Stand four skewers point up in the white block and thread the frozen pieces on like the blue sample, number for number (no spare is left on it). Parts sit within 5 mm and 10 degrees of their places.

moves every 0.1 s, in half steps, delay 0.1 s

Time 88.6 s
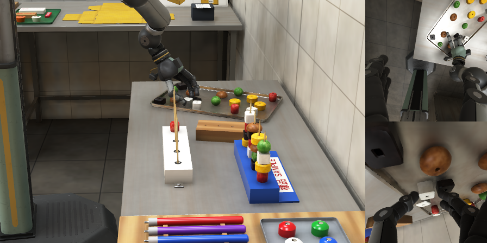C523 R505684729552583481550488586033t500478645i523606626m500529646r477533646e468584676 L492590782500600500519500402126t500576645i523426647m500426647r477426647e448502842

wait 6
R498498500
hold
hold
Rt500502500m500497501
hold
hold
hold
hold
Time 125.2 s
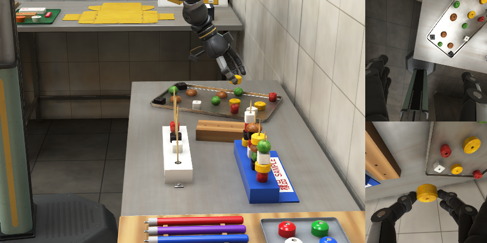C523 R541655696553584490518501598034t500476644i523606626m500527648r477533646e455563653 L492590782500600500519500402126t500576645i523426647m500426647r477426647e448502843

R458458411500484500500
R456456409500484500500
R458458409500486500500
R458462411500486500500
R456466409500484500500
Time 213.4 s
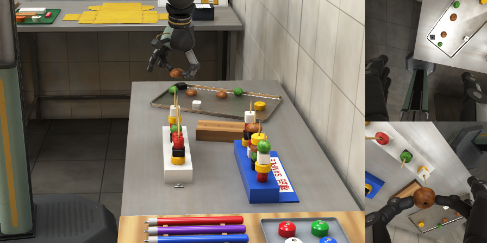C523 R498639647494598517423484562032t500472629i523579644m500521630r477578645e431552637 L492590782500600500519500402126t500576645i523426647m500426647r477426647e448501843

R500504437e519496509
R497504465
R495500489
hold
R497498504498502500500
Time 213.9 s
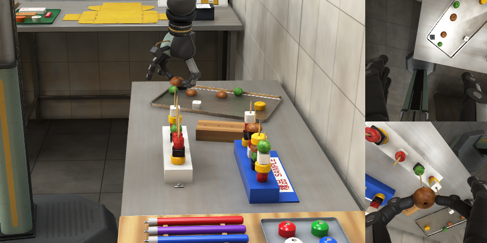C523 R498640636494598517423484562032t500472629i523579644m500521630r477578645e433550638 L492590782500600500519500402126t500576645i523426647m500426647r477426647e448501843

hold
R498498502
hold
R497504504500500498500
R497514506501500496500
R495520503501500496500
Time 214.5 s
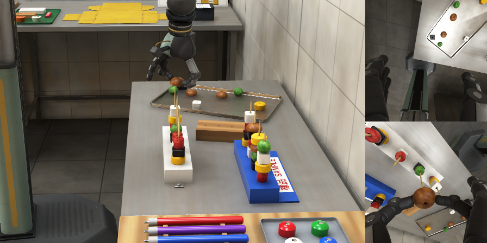C523 R498641636494598517423485562032t500472629i523579644m500521630r477578645e433551638 L492590782500600500519500402126t500576645i523426647m500426647r477426647e448501843

R495522503
R495520503
R498516502
R498512502
R498510502
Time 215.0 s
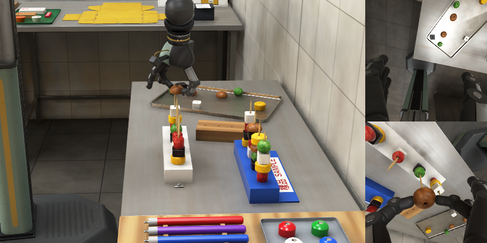C523 R498647636496598517423486562032t500472629i523579644m500521630r477578645e433552638 L492590782500600500519500402126t500576645i523426647m500426647r477426647e448501843

R498508502
R498508502
R498510502
R496514501
R494526499
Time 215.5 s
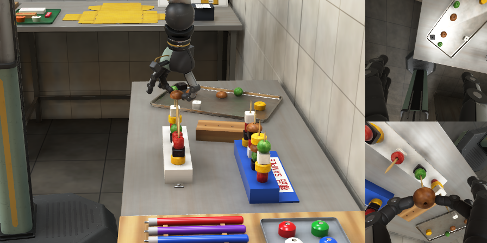C523 R498650636496598517423486562032t500472629i523579644m500521630r477578645e434552638 L492590782500600500519500402126t500576645i523426647m500426647r477426647e448501843

R492538497
R492544497
R494546499
R498546502
R497546504
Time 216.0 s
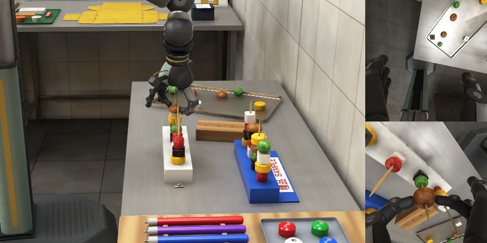C523 R497662635495598517423485562032t500472629i523579644m500521630r477578645e437556640 L492590782500600500519500402126t500576645i523426647m500426647r477426647e448501843

R497534504
R496518501
R496506501
R498500502
hold
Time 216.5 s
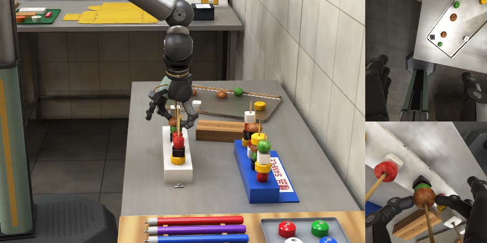C523 R497669635496598517423486562032t500472629i523579644m500521630r477578645e439557641 L492590782500600500519500402126t500576645i523426647m500426647r477426647e448501843

hold
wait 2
Rt500503500m500493497
Rt500501500m500498500
Rt500499500m500501500
hold
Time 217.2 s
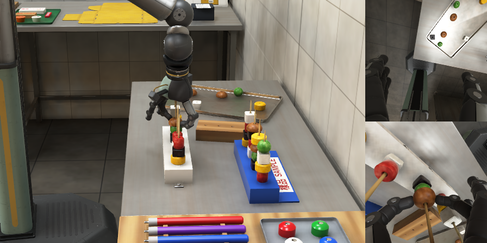C523 R497669635496598517423486562034t500471629i523579644m500523630r477578645e439557641 L492590782500600500519500402126t500576645i523426647m500426647r477426647e448501843

Rt500499500m500501500
Rt500498500m500501500
Rt500495500m500504500
Rt500492502i500510495m500510501r500510495
Rt500493503i500514492m500512503r500514492
Rt500497502i500514492m500508503r500514492
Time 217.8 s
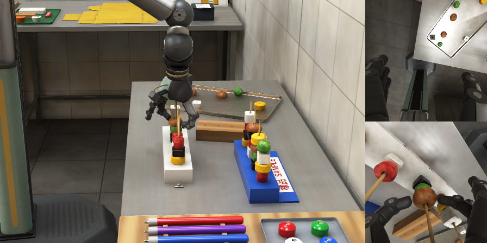C523 R497669635496598517423486562045t500466630i523582643m500528630r477582643e439557641 L492590782500600500519500402126t500576645i523426647m500426647r477426647e448501843

Ri500513491m500503502r500513491
Ri500510493r500510493
Ri500508494r500508494
Ri500506495r500506496
Rr500505496
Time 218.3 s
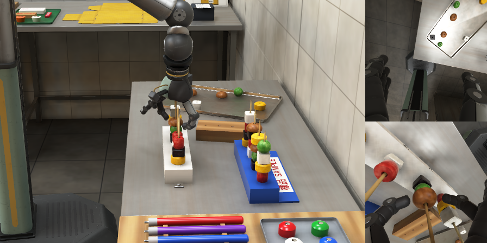C523 R497669636496598517423486562052t500464632i523599632m500534633r477599632e439557641 L492590782500600500519500402126t500576645i523426647m500426647r477426647e448501843

hold
hold
Rr500502498
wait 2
R498472498
R499444496
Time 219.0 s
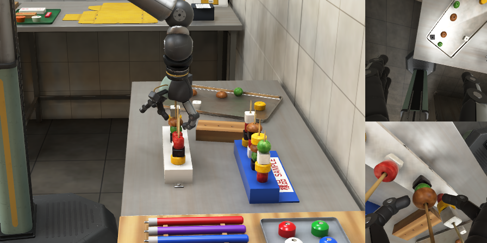C523 R497669635496598517423486562052t500464632i523602629m500534633r477601631e438557641 L492590782500600500519500402126t500576645i523426647m500426647r477426647e448501843

R499422506
R498408518500502498500
R499406536500504498500
R499418552502508498500
R500438575503508496500
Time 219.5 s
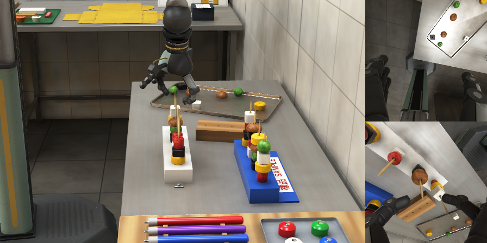C523 R498649638497598517424487564052t500464632i523602629m500534633r477601631e431553637 L492590782500600500519500402126t500576645i523426647m500426647r477426647e448501843

R498458591503508496500
R500476601505510497500
R500488605505512497500
R500496605505512497500
R500498607505512495500
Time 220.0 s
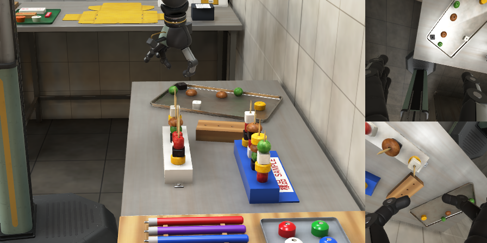C523 R498639662503598519430488570052t500464632i523602629m500534633r477601631e426551635 L492590782500600500519500402126t500576645i523426647m500426647r477426647e448501843

R500500607505512495500
R498502605505512495500
R500508603505512495500e533494513 Le501502494
R500514603505512495500
R501518599505514493500
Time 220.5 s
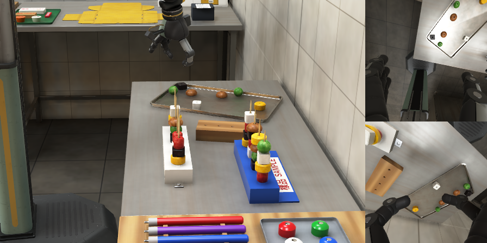C523 R499641691509597522438489577052t500464632i523602629m500534633r477601631e432551637 L492590782500600500519500402126t500576645i523426647m500426647r477426647e448501842

R496530600505514495500
R500532601505512495500
R501534599505512495500
R499536599505512493500e565512541
R499536597505512493500e568514552
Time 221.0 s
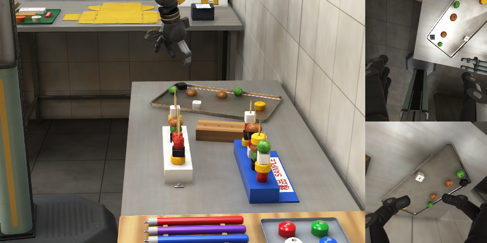C523 R500649718517596523447489584052t500464632i523602629m500534633r477601631e446553645 L492590782500600500519500402126t500576645i523426647m500426647r477426647e447501842

R499534597503512494500
R497536596503512496500
R499536597503510494500
R499536597503510494500
R499536599505508495500e557530583
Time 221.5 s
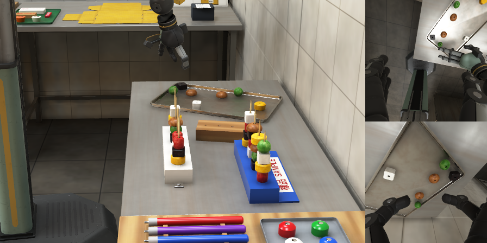C523 R500659744525594523456489589052t500464632i523602629m500534633r477601631e465559661 L492590782500600500519500402126t500576645i523426647m500426647r477426647e447501842

R499536595503508496500e551534586
R499536593503506496500e544534589
R499536583502504498500e532536577
R499532564e522530564
R499526540
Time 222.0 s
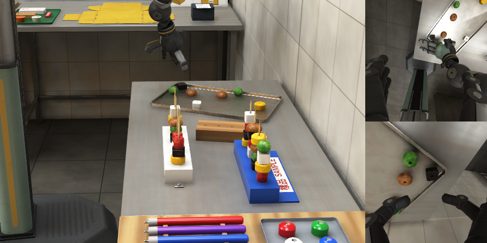C523 R500670769529593524462488592052t500464632i523602629m500534633r477601631e478568684 L492590782500600500519500402126t500576645i523426647m500426647r477426647e447501842

R498516518
R497504506
hold
hold
Rt500502506i500501499m500493504r500500499
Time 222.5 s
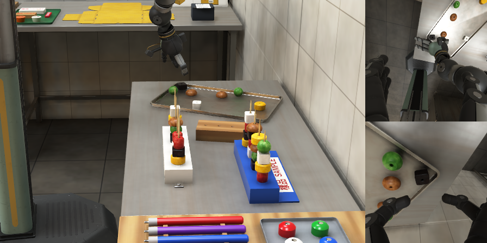C523 R500674774529592524462488592052t500464632i523602629m500534633r477601631e479571690 L492590782500600500519500402126t500576645i523426647m500426647r477426647e448501842

Rt500514504r500493506
Rt500514504m500493504r500488509
Rt500511502m500493503r500491507
Rm500493503r500482511
Rm500495503r500482510
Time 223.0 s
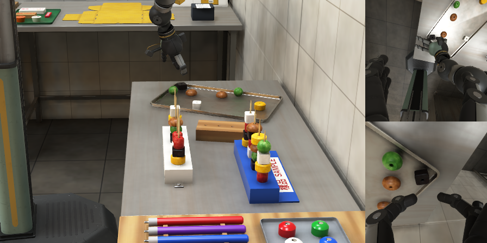C523 R500674774529592524462488592031t500476637i523603628m500525638r477589640e479571690 L492590782500600500519500402126t500576645i523426647m500426647r477426647e448501842

Rt500500501m500499503r500482509
Rt500500501m500502504r500487506
Rt500500501m500503503r500490503
Rt500498502m500504503r500492502
Rt500496503m500505503
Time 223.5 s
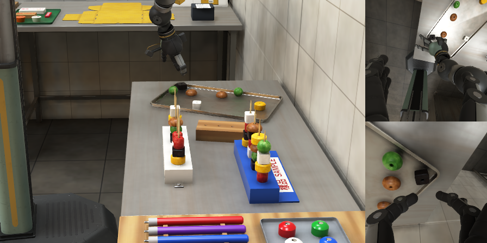C523 R500674774529592524462488592031t500476639i523603628m500525643r477568650e479571690 L492590782500600500519500402126t500576645i523426647m500426647r477426647e448501842

Rt500495504m500505503r500493501
Rt500494504r500492501
Rt500494503r500492501
Rt500496502m500501501r500493501
R500500500r500493500
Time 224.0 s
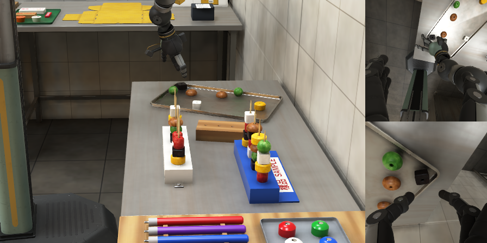C523 R500674774529592524462488592044t500469644i523603628m500530646r477558652e479571690 L492590782500600500519500402126t500576645i523426647m500426647r477426647e448501842

Rr500494500
Rr500494500
Rr500494499
Rr500494499
R498512502r500498500
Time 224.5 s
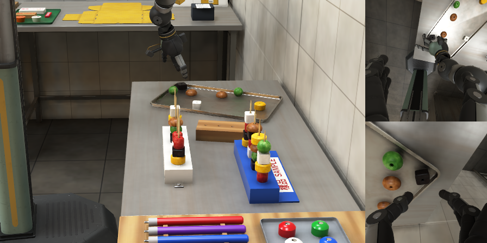C523 R501674774529592524462488592046t500467645i523603628m500531647r477548651e479571690 L492590782500600500519500402126t500576645i523426647m500426647r477426647e448501842

R500538500498502498500r500498500
R500552500r500498500
R500548502r500498499
R498534500
R498514500r500499499
